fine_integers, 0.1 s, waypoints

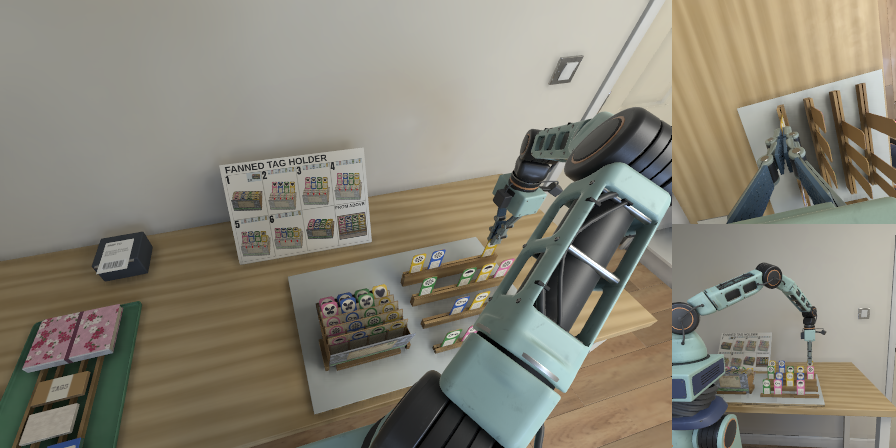R 456 -458 142, 0 0 -100, -100 0 0, 0. Base. Head -15 45. Camera -2 114 783, 68 -18 -71, -26 -97 0
45554,-45801,14174,22158,-22231,36,31,0,0,0,-2625,7865

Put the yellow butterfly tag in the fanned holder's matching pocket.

45579,-45707,17174,22124,-22202,-29,0,-3,-5,1,-2473,7870
